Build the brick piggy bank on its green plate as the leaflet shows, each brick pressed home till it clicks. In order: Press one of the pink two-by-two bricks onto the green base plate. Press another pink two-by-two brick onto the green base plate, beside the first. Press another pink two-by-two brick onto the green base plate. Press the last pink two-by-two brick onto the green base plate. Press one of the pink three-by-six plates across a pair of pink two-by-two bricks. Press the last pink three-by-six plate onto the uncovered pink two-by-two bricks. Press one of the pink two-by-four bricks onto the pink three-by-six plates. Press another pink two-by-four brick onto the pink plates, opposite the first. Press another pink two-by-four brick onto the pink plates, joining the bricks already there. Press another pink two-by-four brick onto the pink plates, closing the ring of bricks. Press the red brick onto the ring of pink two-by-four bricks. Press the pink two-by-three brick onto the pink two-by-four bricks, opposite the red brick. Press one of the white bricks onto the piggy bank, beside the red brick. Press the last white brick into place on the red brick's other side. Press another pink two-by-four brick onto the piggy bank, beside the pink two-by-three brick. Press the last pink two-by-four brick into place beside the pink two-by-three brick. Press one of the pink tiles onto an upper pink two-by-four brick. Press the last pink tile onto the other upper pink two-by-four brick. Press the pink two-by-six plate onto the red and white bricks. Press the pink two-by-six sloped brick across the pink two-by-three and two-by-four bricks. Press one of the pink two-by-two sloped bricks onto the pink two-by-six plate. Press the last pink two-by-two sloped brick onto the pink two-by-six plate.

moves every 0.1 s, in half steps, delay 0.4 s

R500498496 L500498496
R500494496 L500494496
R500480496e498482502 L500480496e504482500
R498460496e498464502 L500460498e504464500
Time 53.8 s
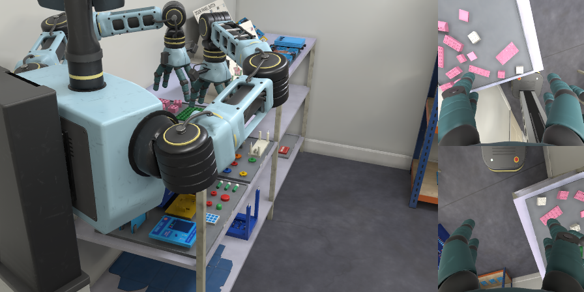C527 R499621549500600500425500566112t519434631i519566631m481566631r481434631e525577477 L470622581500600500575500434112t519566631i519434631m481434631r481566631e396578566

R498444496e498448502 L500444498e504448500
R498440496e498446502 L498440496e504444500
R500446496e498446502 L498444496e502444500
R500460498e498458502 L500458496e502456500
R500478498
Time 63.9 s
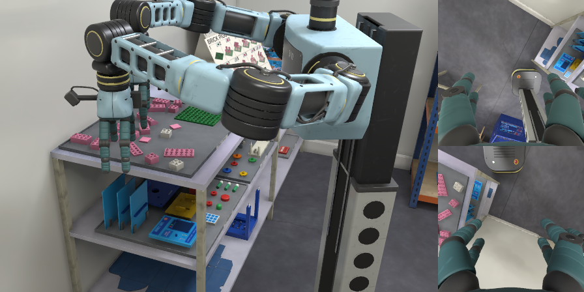C527 R455606502500600500508500400092t519446631i519554632m481554632r481446632e487563572 L452608459500600500493500600112t519566631i519434631m481434631r481566631e516565417

R486590666499454507500t500511500i500489500m500489500r500511500
R486614669498454506500t500505500i500490500m500490500r500510500
R487626667498454506500t500504500i500495500m500495500r500505500
R488632666498456506500t500501500i500499500m500499500r500501500
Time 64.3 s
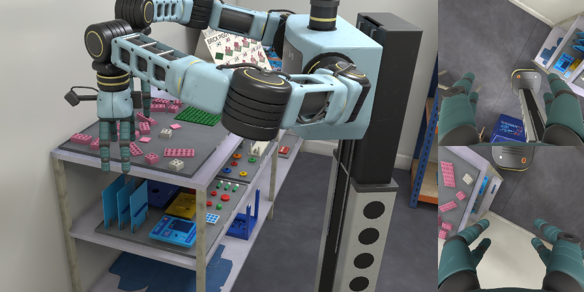C527 R453608520496600498524499403063t519462631i519541631m481541631r481459631e486565594 L452609459500600500493500600112t519566631i519434631m481434631r481566631e516565417

R491632657498458506500t500506499i500493499m500493499r500507499e569552613
R493632635499464504500t500501500i500499500m500499500r500501500
R495630605499472504500t500505499i500492498m500492498r500508498
R499628567499482502500t500498500i500501500m500501500r500499500
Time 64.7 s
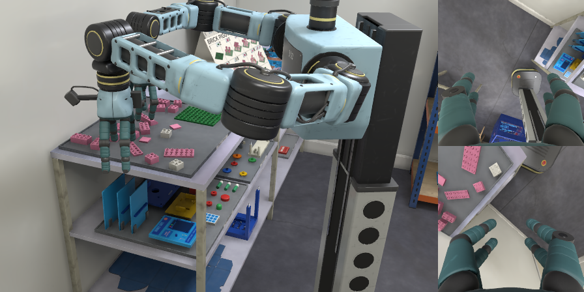C527 R450624545493600495547499412046t519469631i519531631m481531631r481469631e490573615 L452608459500600500493500600112t519566631i519434631m481434631r481566631e516565417

R499620536500490500500i500501500m500501500r500499500
R500596513
R502568501
R503536497
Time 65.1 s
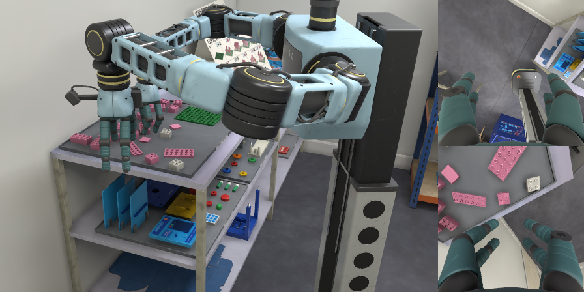C527 R448647569491599492566499425039t519473631i519528631m481528631r481472631e502582631 L453608459500600500493500600112t519566631i519434631m481434631r481566631e516565417

hold
hold
hold
hold
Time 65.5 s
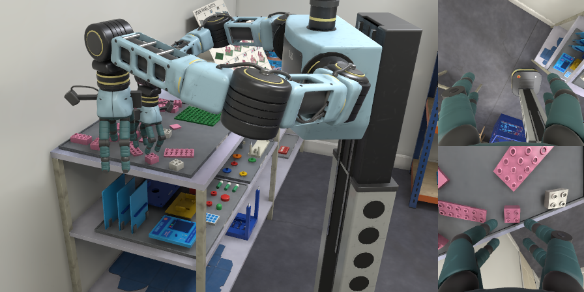C527 R447665574492599491569499428041t519471631i519528631m481528631r481472631e503589632 L452608459500600500493500600112t519566631i519434631m481434631r481566631e516565418

hold
R502498501
hold
hold
hold
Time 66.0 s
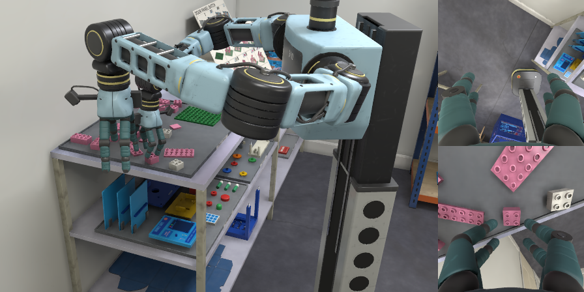C527 R448667573492599491569499427041t519471631i519529631m481529631r481471631e502590631 L452608459500600500493500600112t519566631i519434631m481434631r481566631e516565417

R503498500
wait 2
R503504497500500503500
R502512494
R502522494
R501528496
R501528498
R503522500
R503512500
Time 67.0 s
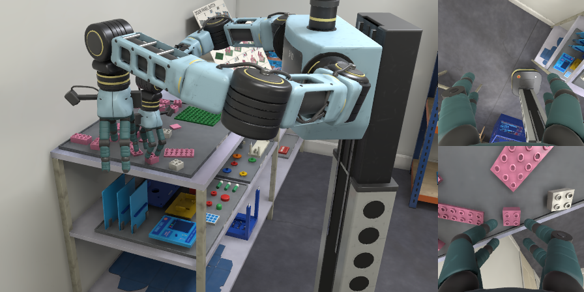C527 R448668573491599491569500427041t519471631i519529631m481529631r481471631e503590631 L452608459500600500493500600112t519566631i519434631m481434631r481566631e516565417

hold
hold
hold
R502500501t500505500i500494500m500494500r500506500
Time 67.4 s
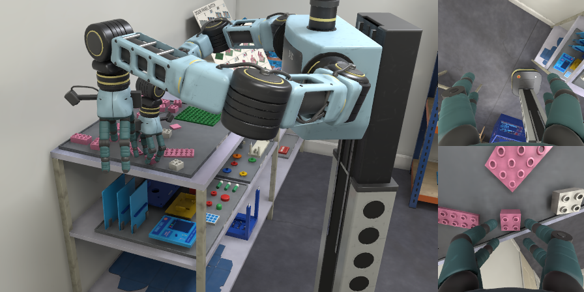C527 R447673572491599491569500427041t519471631i519529631m481529631r481471631e502592630 L452608459500600500493500600112t519566631i519434631m481434631r481566631e516565418

R499500502t500511500i500488500m500488500r500512500
Rt500511500
Rt500502500i500496499m500496499r500504499
Rt500509497i500484494m500486495r500514495
Rt500518492i500471486m500476488r500524488
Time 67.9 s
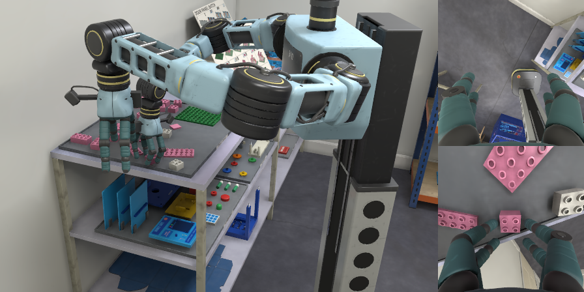C527 R447673572491599491569500427033t519475631i519524631m481524631r481476631e502592630 L452608459500600500493500600112t519566631i519434631m481434631r481566631e516565417

Rt500522490i500466483m500471484r500529484
R503496503i500468484m500480489r500520489
R507482514500504500500t500523490i500465482m500483490r500517490
R510464532500510500500t500523491
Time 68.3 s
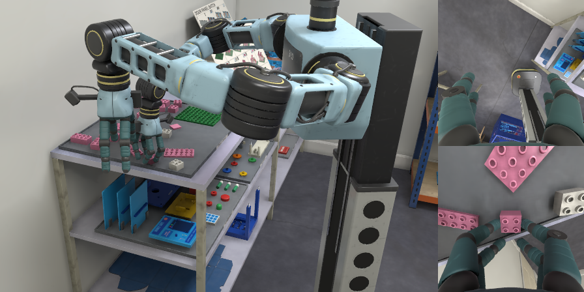C527 R447673573491599491569500427027t519478631i519521631m481514629r481486629e502592630 L452608459500600500493500600112t519566631i519434631m481434631r481566631e516565417

R517448564500524500500i500464482e536466544
R524442596498534499500
R533456628500546497500
R538474647500554497500
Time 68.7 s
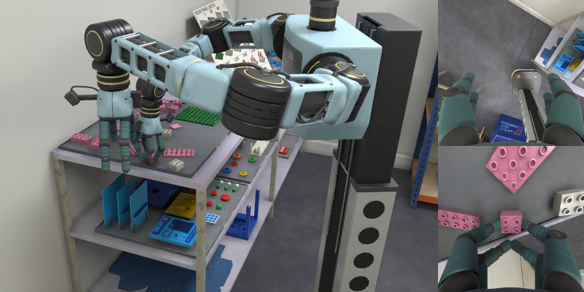C527 R448672574491599492568500427025t519480630i519521631m481505625r481495625e502592630 L452608459500600500493500600112t519566631i519434631m481434631r481566631e516565417

R542490658501558498500
R544498662500560500500
R545500664501560498500
R546500662501560498500
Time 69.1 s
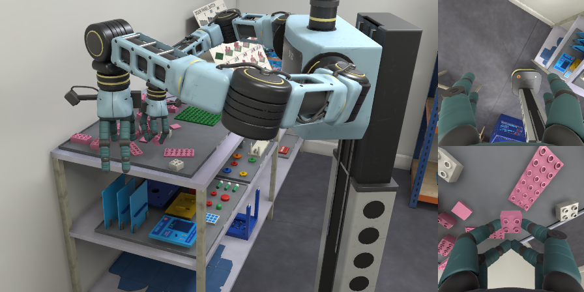C527 R451664590489599493551500414025t519480630i519521631m481505625r481495625e511586640 L452608459500600500493500600112t519566631i519434631m481434631r481566631e516565417

R546500662501558498500
R546500662501558498500
R546500659501558498500
R544498652503556500500
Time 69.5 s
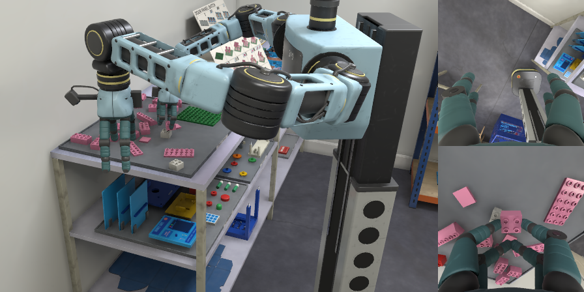C527 R459663618488599497518499402025t519480630i519521631m481505625r481495625e529584650 L452608459500600500493500600112t519566631i519434631m481434631r481566631e516565418

R538500629502548501500
R531502600502536501500
R521510562502524501500
R511516533
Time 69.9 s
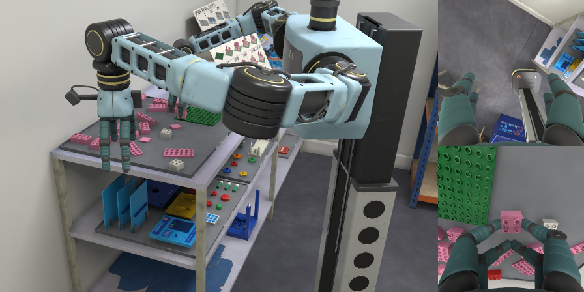C527 R466663646488599501484499401025t519480630i519521631m481505625r481495625e543581653 L452608459500600500493500600112t519566631i519434631m481434631r481566631e516565418

R507520511501506498500
R503520503
R503518500
R501512498
